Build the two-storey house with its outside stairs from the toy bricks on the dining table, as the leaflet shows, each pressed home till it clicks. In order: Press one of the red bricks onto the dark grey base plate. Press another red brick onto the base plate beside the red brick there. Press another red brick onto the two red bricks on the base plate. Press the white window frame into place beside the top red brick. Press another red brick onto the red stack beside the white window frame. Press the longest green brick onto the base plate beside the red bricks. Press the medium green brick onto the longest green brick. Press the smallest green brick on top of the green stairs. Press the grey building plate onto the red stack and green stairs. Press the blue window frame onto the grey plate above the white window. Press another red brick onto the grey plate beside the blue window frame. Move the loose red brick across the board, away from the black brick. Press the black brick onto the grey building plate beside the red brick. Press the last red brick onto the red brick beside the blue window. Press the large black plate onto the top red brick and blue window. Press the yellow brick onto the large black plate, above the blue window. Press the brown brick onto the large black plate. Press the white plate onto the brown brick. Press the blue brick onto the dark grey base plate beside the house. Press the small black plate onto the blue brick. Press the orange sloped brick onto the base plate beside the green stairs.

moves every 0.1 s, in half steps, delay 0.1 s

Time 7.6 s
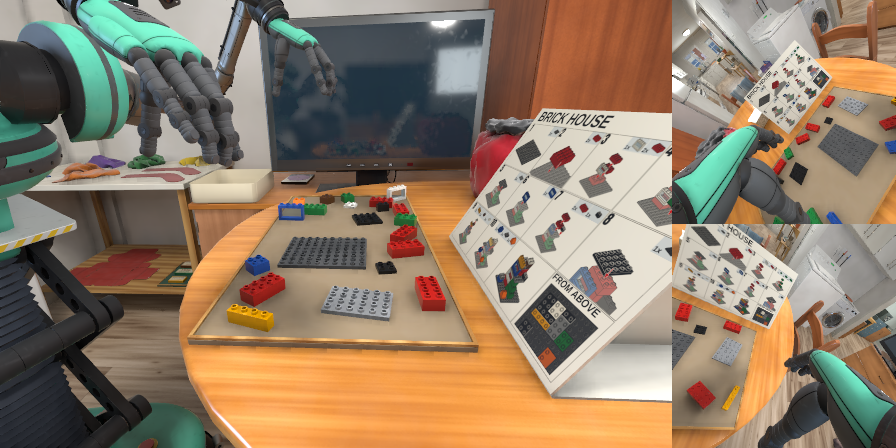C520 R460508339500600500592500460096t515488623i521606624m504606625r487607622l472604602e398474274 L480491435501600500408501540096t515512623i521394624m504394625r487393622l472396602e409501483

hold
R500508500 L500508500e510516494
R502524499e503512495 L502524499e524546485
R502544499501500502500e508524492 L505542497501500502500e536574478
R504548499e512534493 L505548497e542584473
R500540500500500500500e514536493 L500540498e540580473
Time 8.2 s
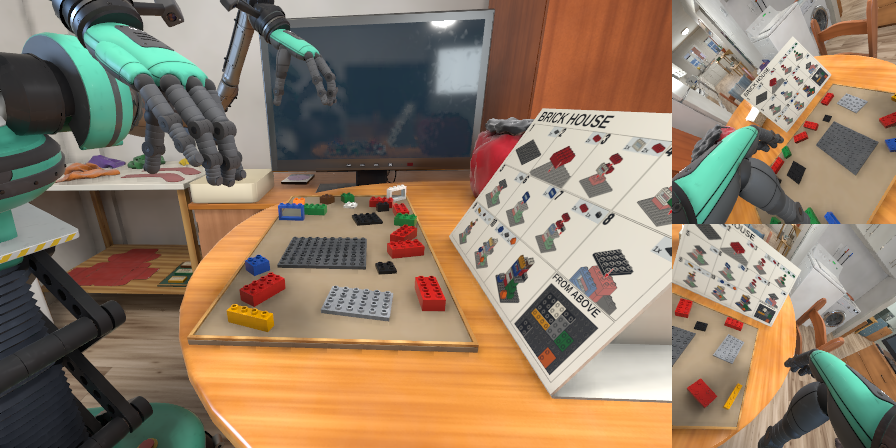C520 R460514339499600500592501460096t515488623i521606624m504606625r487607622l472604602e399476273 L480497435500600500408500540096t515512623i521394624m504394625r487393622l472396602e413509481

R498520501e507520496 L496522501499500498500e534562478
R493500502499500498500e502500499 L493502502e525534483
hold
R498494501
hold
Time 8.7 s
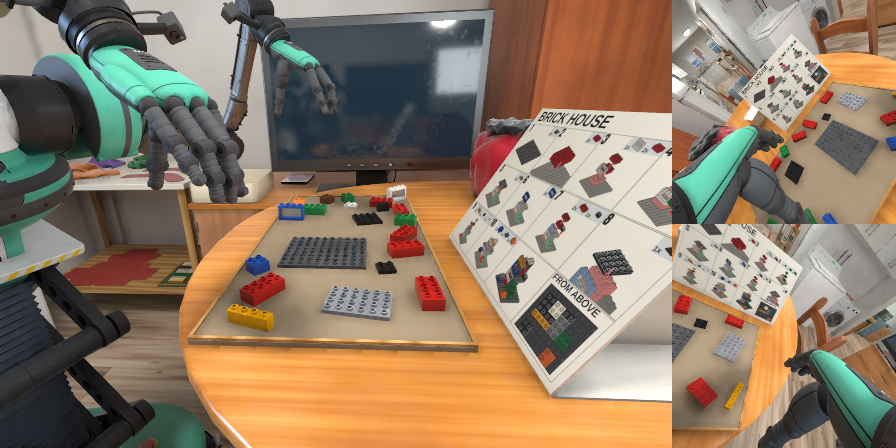C520 R460517339500600500592499460096t515488623i521606624m504606625r487607622l472604602e400480272 L480501435501600500408501540096t515512623i521394624m504394625r487393622l472396602e420521476

hold
hold
B500506500
B498517500
B497530500
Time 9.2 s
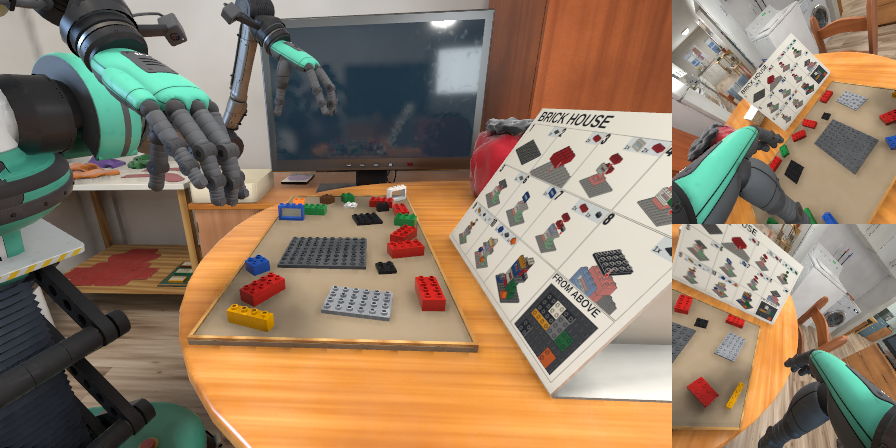C520 R460518339500600500592500460096t515488623i521606624m504606625r487607622l472604602e401481273 L480501436501600500408501540096t515512623i521394624m504394625r487393622l472396602e420522476

B495539500
B495544500
B495542500
B497534500
B498522500
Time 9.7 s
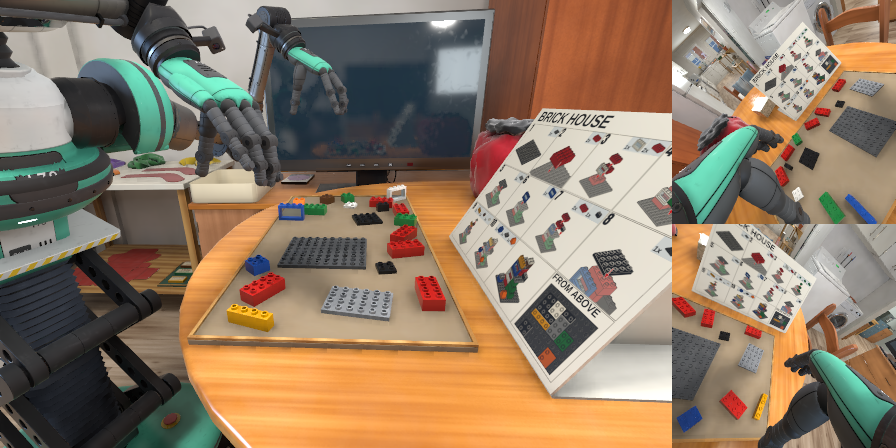C520 R467518360500600499592500460096t515488623i521606624m504606625r487607622l472604602e406481290 L486501456501600499408501540096t515512623i521394624m504394625r487393622l472396602e426521494

hold
hold
hold
hold
hold
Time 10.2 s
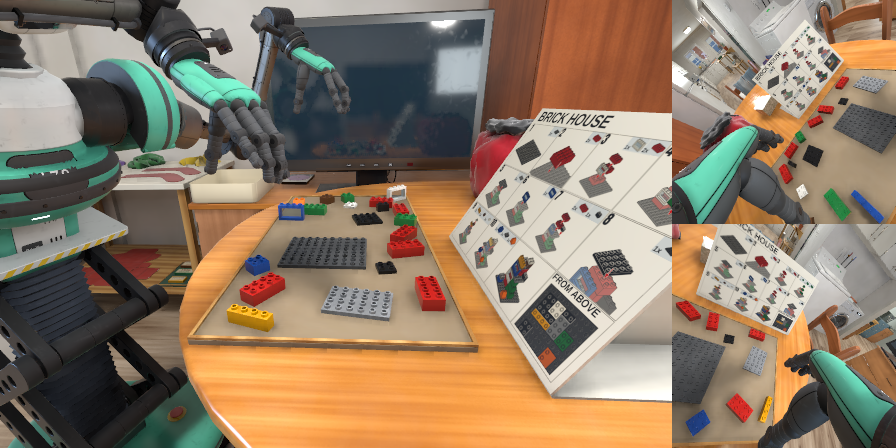C520 R468518362500600500592500460096t515488623i521606624m504606625r487607622l472604602e408481296 L487501458501600500408501540096t515512623i521394624m504394625r487393622l472396602e428521499

hold
hold
hold
hold
Li499500500m500513500r500505501
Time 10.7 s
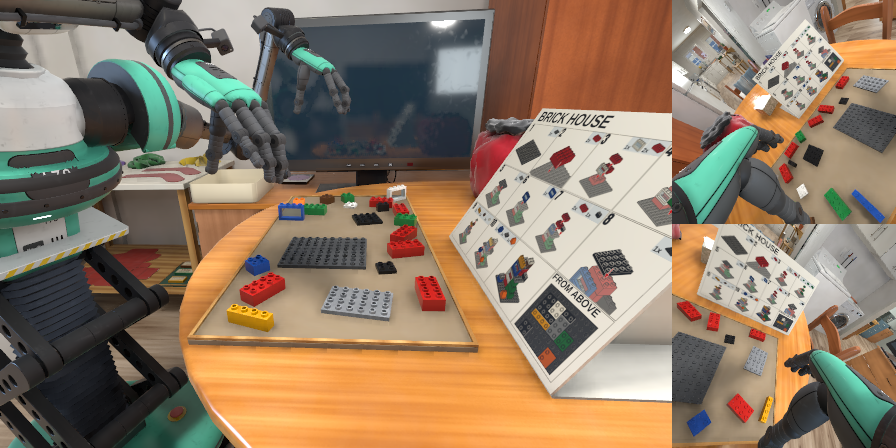C520 R468518362500600500592500460096t515488623i521606624m504606625r487607622l472604602e408481296 L487501459501600500408501540096t515512623i521394624m504394625r487393622l472396602e427521499

Li496500500m500539491r500528499l501515506
Li495500500m501556468r501560478l505546502
Li496500500m502544454r502557452l507562477
Lm502521462r505531448l505545454
Lm501505481l503516459
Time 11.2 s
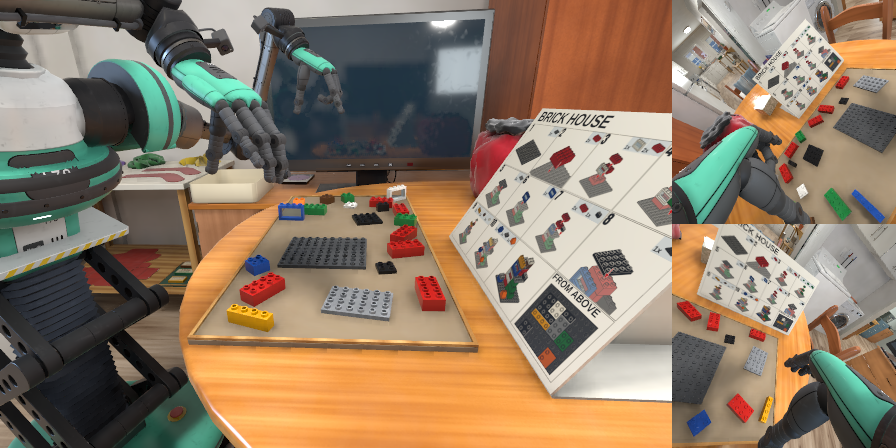C520 R468518362500600500592500460096t515488623i521606624m504606625r487607622l472604602e408481296 L487501459501600500408501540073t515512623i516395624m505452594r489454598l475445602e427521499

Lr500500490l501501482
Lm500500498r500500498l501499495
R498508493500494500500
R494530474500480500500 Ll500499497
R491554451500466500500 Ll500500498
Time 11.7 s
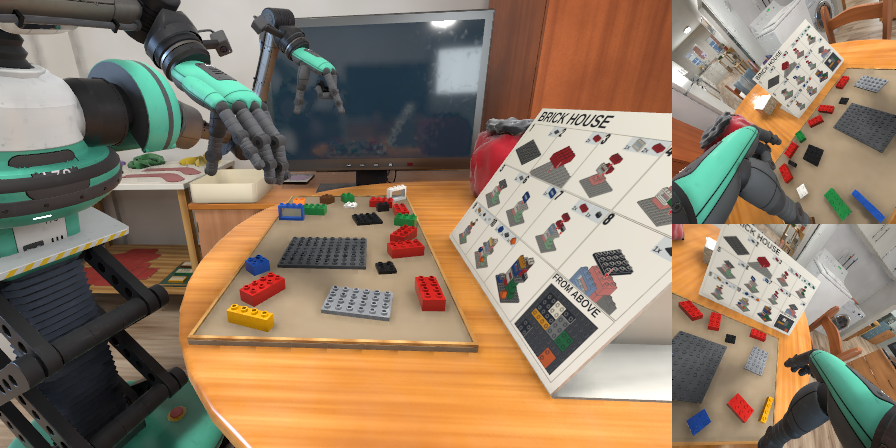C520 R467519362500600500593500463096t515488623i521606624m504606625r487607622l472604602e408481295 L487501459501600500408501540071t515512623i516395624m506456574r490460566l479461561e427521499

R489572434500454500500
R488578429502450500500
R486580429502448500500
R487574435500452500500
R488560446500460500500
